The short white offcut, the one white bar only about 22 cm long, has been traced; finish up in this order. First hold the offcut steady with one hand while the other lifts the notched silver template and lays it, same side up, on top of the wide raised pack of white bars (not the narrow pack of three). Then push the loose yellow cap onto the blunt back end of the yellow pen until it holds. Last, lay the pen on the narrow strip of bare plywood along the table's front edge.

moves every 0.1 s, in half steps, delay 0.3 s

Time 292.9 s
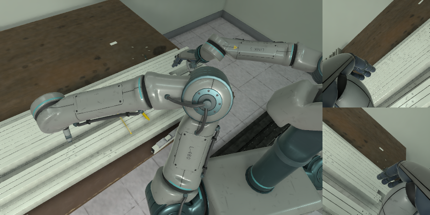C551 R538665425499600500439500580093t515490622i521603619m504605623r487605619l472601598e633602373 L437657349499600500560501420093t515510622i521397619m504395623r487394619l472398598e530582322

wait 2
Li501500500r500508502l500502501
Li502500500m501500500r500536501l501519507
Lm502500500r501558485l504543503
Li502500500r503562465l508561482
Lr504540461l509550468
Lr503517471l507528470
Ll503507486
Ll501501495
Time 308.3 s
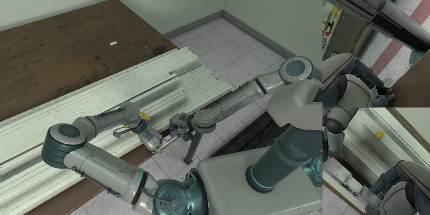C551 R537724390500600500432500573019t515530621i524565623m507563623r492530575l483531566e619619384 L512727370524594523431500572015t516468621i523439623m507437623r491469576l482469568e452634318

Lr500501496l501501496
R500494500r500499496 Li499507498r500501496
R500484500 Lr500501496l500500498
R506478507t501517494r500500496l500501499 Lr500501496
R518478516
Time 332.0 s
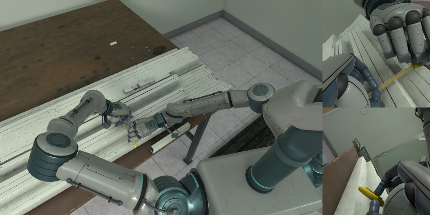C551 R487716374434575495444446438000t518533604i520555603m507532570r492529564l483530557e606654387 L477716392500600500418500443000t517461604i520447603m507467571r492471564l483470557e450626307

R499496502471500482500
R497496503473500484500
R497500503485500489500
R499500502495500497500
hold
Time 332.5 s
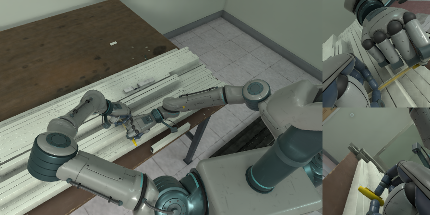C551 R487715374447581475434441452000t518533604i520555603m507532570r492529564l483530557e599650386 L477716392500600500417500443000t517461604i520447603m507467571r492471564l483470557e450626307

hold
R498500500
hold
hold
R497500505
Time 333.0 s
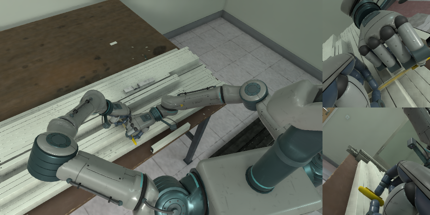C551 R487715374450581469432441456000t518533604i520555603m507532570r492529564l483530557e597649386 L477716392500600500417500444000t517461604i520447603m507467571r492471564l483470557e450626307

R496500507
R495500505
hold
R500500502
hold
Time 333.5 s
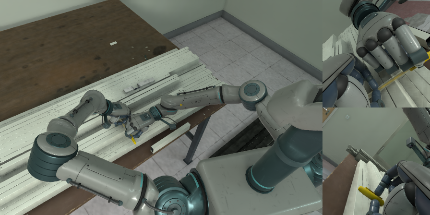C551 R487715375450581469432441456000t518533604i520555603m507532570r492529564l483530557e597650385 L477716392500600500417500444000t517461604i520447603m507467571r492471564l483470557e450626307

hold
hold
Rt500501499i500498499
Rt500500501i500499500r500500499
Rt500498500i500502500r500500499
Rt500495501i500504501r499500500
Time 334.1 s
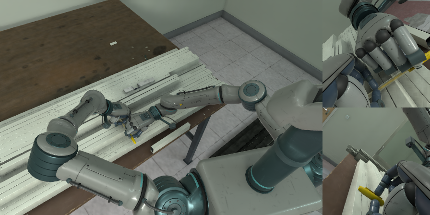C551 R486715375450581469432441456000t518533604i520555603m507532570r492529564l483530557e596650385 L477716392500600500417500443000t517461604i520447603m507467571r492471564l483470557e450626307

Rt499491500i498513502m500500504r500500503l500500502
Rt499491501i498513502m500502510r499501506l500500505
Rt500498499i499508501m500503513l500501510
Rt500502499i499502500m500502510r500499507l500501506
Rm499502507r500500506
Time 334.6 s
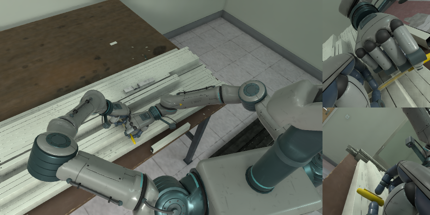C551 R486715375450581469432441456001t518530605i520559604m507532570r492529564l483530557e596650385 L477716392500600500417500443000t517461604i520447603m507467571r492471564l483470557e450626307

R500502500m499502504r500501506l500500505
R502504501l500501506
Rm500501502
R509502494
R519500475r500501501
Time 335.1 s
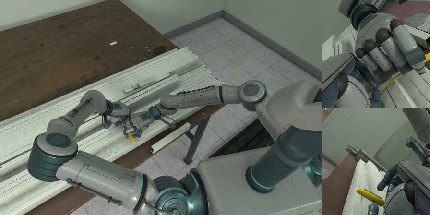C551 R486715375450581469432441456011t517526604i517569606m506535585r492530575l482531565e596650385 L477716392500600500418500443000t517461604i520447603m507467571r492471564l483470557e450626307

R526500461
R530500454
R515494459
R490486467
R475486483
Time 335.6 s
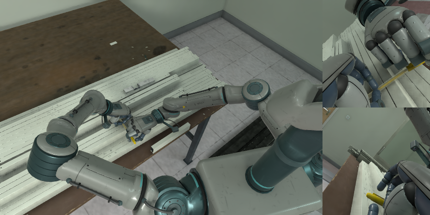C551 R490716371450581469432441456011t517527604i517569606m506536586r492531578l482532570e601649386 L477716392500600500418500443000t517461604i520447603m507467571r492471564l483470557e450626307

R475490498
R480494511e480494494
R484496518e480496494
R487500522e480500494
R488502519 Le497504497
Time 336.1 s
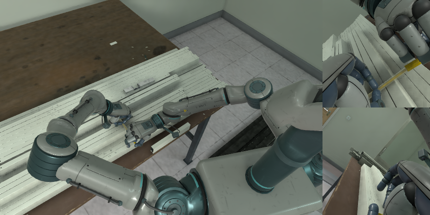C551 R488714364450581469432441456011t517527604i517569606m506536586r492532579l482532570e601648386 L477716392500600500418500443000t517461604i520447603m507467571r492471564l483470557e450626307

R490500517
R492500516 L500502498
R490498517
R490500519
R492498516t494501499
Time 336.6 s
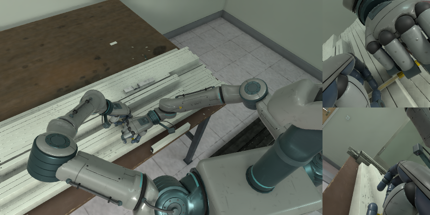C551 R485713368450581469432441456011t520527604i517569606m506536586r492532579l482532570e596648385 L477716393500600500418500443000t517461604i520447603m507467571r492471564l483470557e450626307

Rt493501499
Rt492501499
Rt491501499
Rt490501499
R496498511500500500500t489501498
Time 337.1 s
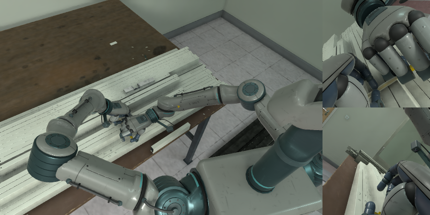C551 R483713370450581469432441457011t523526605i517569606m506536586r492532579l482532570e594648385 L476715393500600500418500443000t516461604i520447603m507467571r492471564l483470557e450626307

R497498513t488501498
R495496514t487502498
hold
R497496513t487502498
Rt487502498
hold
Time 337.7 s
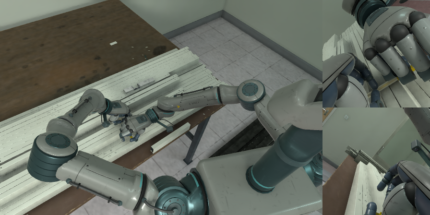C551 R483714370450581468431441457011t520527604i517569606m506536586r492532579l482532570e594648385 L476715394500600500418500443000t515461604i520447603m507467571r492471564l483470557e450626307

R503496505t484491501i498511501
R514494489t480481507i498516508
R532486486505502497500t481480507
R551472498509506487500t485482505
R563458514511510479500t491488501
R567448531512512472500t503494501
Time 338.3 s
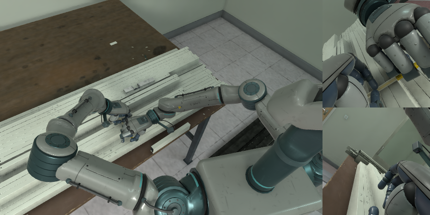C551 R484714369450581469431441458016t515524605i517574607m506536586r492532579l482532570e596648385 L476715393500600500418500443000t515461604i520447603m507467571r492471564l483470557e450626307

R565446538514514472500t514504501 L500494498
R561446541514514472500t516507501 L498480499
R553456533510512475500 L494464493500504502500
R539468526508508482500t505503500 L488452482500508500500
R524482515505504488500e497454472 L484458469500516500500
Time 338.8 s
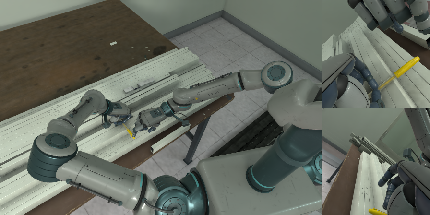C551 R501703373463591482418459460042t504503613i515585614m506536587r492532579l482532570e608624385 L477715392500600500418500443000t517461604i520447603m507468571r492471564l483470557e450626307

R510492506 L485480456500528500500t504482488m500500499l501499500
R500498502501500498500 L488500451500536500500
L490508449500538500500
L492508450498536500500
L492506448498536500500
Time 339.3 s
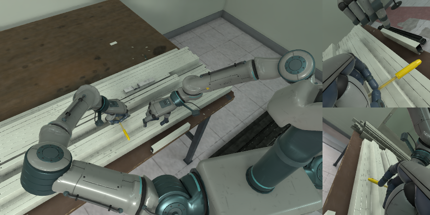C551 R510696379476596490410474464036t515510613i515585614m506536587r492532579l482532570e610607377 L475706387499600500413500451000t517461604i520448603m507468571r492471564l483470557e449626299

L492506448498536499500
L490508449498538499500
L490508451500538500500
L490508451500538500500
L492508450498536500500
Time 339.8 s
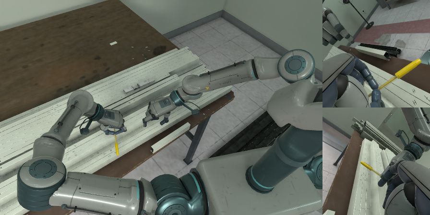C551 R510695379476597491410474464036t515510613i515585614m506536587r492532579l482532570e609607377 L472708372500600500401500487000t517461604i520448603m507467570r492471564l483469557e447631293

L492508448498536500500
L492508448498536500500
L492506448498536500500e498534474
L489508447498538500500e498554467
L492508448498538500500e502564465
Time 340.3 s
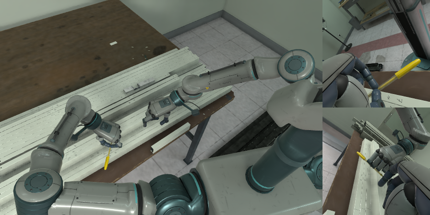C551 R510695379476597491410474464036t515510613i515585614m506536587r492532579l482532570e610607377 L469710359500600501402500521000t517461604i520447603m507467570r492471564l483469557e446635287

L490508449498538500500e506568466
L491506447498538500500e510560465
L490516451498534500500
L491536455498530500500
L494554466498524500500
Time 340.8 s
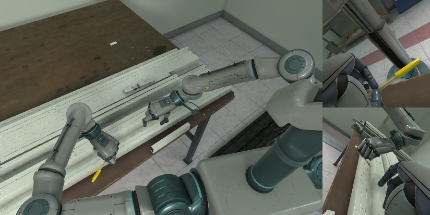C551 R510695379476597491410474464036t515510613i515585614m506536587r492532579l482532570e609607377 L467712346500600500414500550000t517461604i520447603m507467570r492471564l483469557e447651278

L497568480498514500500e500502500
L499566494e496494509
L498552500e496496511
L500534500e498500509
L500516500
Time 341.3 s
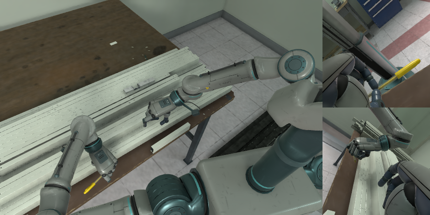C551 R510695379476597491410474464036t515510613i515585614m506536587r492532579l482532570e609607377 L465721335500600500430500572000t517461604i520447603m507467570r492471564l483469557e449659274

hold
hold
hold
L500504502502504500500
L499508504502510500500
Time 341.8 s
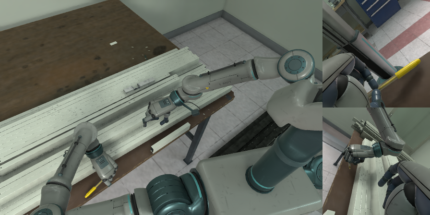C551 R510695379476597491410474464036t515510613i515585614m506536587r492532579l482532570e609607377 L465731335500600499431500572000t517461604i520447603m507467570r492471564l483469557e448658276

L497510503500512500500
L495510505500510500500
L497510505500510500500e507532504
L497512503500510500500e513546501
L499516502e514546499
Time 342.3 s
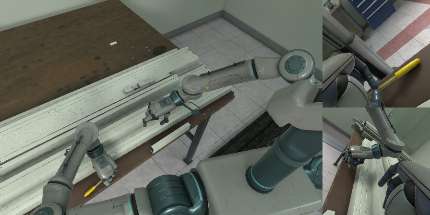C551 R510695379476597491410474464036t515510613i515585614m506536587r492532579l482532570e609607377 L465732335500600500435500576000t517461604i520447603m507467570r492471564l483469557e448660277

L500518502500502502500e512536497
L500512500e508520498
hold
hold
hold
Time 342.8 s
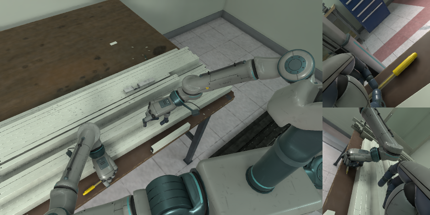C551 R510695379476597491410474464036t515510613i515585614m506536587r492532579l482532570e609607377 L464736336499600500440499580000t518461604i520447603m507467570r492471564l483469557e451669277

L498502500t503486491i503512491
L498500500t501495497i501504497l501500500
Lt500501500i500499500r500501500l499500500
Lt500504501i500497501r500500501l500500501
Lt500505500i499495501r500499500l501500500
L498498500t499512500i497485502m500500506r500499506l501500502
